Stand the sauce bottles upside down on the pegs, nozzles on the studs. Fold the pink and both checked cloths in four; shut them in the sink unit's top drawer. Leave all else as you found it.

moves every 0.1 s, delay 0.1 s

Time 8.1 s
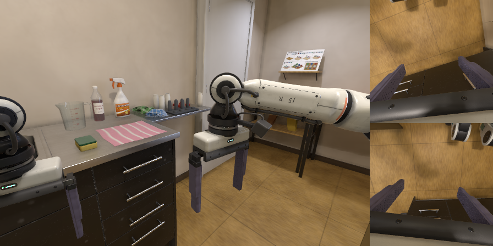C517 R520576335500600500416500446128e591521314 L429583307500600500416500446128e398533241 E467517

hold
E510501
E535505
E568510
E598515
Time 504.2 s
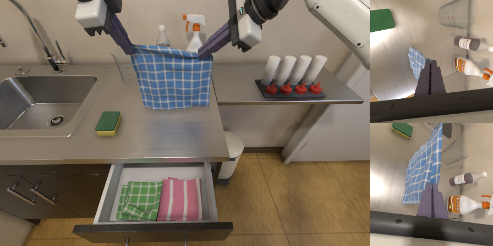C546 R511554373443571541500450587002e593537292 L459552373514587547499453588002e402511286 E500546

hold
hold
hold
hold
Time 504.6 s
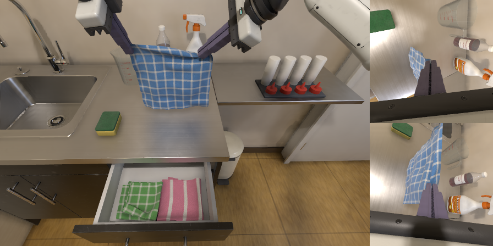C546 R511554373443571541500450587002e593537292 L459552373514587547499453588002e402511286 E500546

R501499501
hold
R501500500
hold
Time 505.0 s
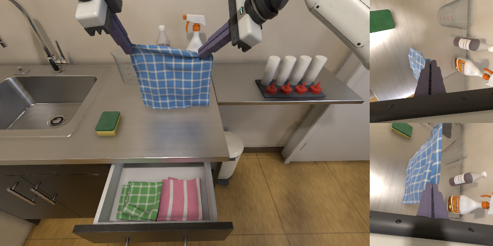C546 R512554373443571541500450587002e593537292 L459552373514587547499453588002e402511286 E500546

hold
hold
hold
R500500500
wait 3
R500501500 L500501500
R500503500 L500503500
R500505499 L499504500
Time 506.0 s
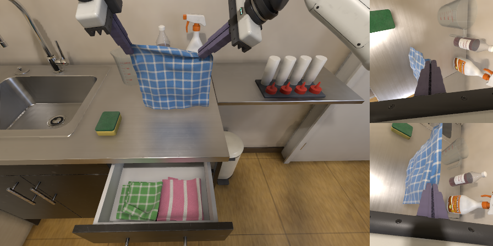C546 R511555373443571541500450587002e593538292 L459552373514587547499453588002e402511286 E500546

R501506499e503500499 L499505500
R501507500e504499498 L500507500
R500508499e503504498 L500509499499501500500
R500509497499500500500e502504499 L500509498
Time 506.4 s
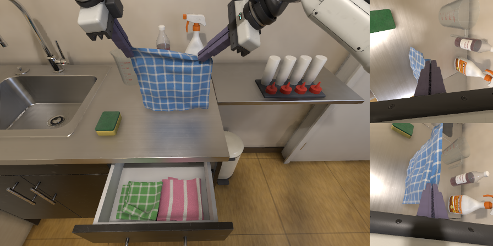C546 R511558373443571541500450587002e594539291 L459556373514588546500453588002e401512286 E500546

R500509496 L500509497499500500500
R500509495499500500500 L500508495
R500510493 L500509492498500500500
R500509491498500500500 L499509490
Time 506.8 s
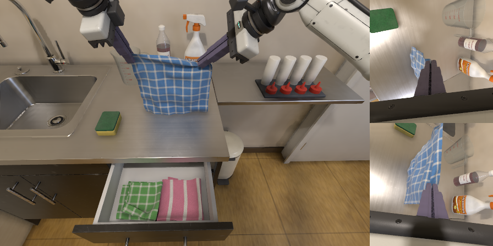C546 R511562371442571540500451587002e596541290 L459559370514588545500455589002e400514286 E500546

R501509489497500500500 L500509489497500500500
R501509488497500500500 L500509488497500501500
R500509487497500500500 L500509487497500501500
R500509487 L499509487497500500500
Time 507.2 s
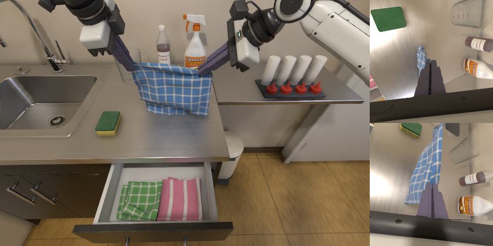C546 R511566365442573537500455589002e598543289 L459563365513590541500458591002e398515285 E500546

R500509487498500499500 L499509486496501500500e496499497
R500509488497500500500 L500509486496500500500
R501509487497500500500 L500509487497500500500
R501508487497500500500 L500509486497500500500
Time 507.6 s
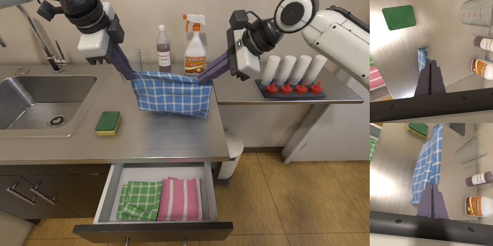C546 R511570360442574535501458591002e601545287 L459567359514592537500462593002e396515283 E500546

R500508486497500500500 L500509486497500500500
R500509486497500500500 L500509486497500500500
R500509487497500500500 L500509485496500500500
R500508486497500500500 L500508485496500500500
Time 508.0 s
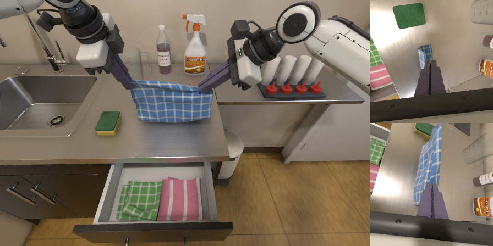C546 R511574353442575531501462593002e604546285 L459571352514594532500468595002e393516282 E500546

R500509485497499499500 L500508486497501500500
R501509486497500499500 L500508485497501500500
R500508486497500500500 L500509485497500500500
R500508486 L500509485497500500500
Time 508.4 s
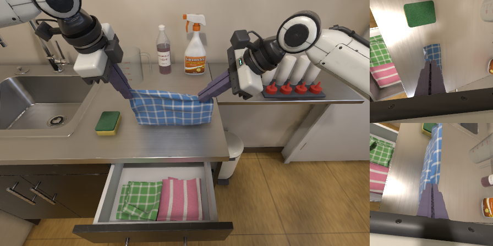C546 R511577347443577528500465594002e606548283 L459575346514595529500471596002e391518281 E500546

R500508486498500500500 L499509485496500500500
R500508486497500500500 L499508486496500500500e497498497
R500508486497500500500 L500508486497500500500
R501508487497500500500 L500507486497500500500
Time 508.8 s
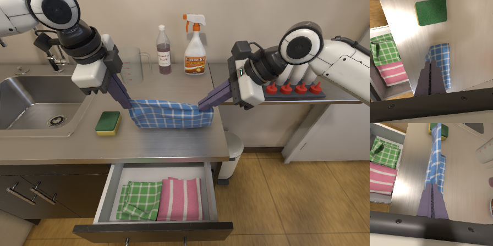C546 R511581340442578526501469595002e608550281 L459579339514596524500476597002e389518279 E500546

R501508487497500500500 L500508485497500500500
R500507487e505499496 L500507486497500500500
R500507486498500499500 L500507486496500500500
R500506486497500499500 L500507486496500500500
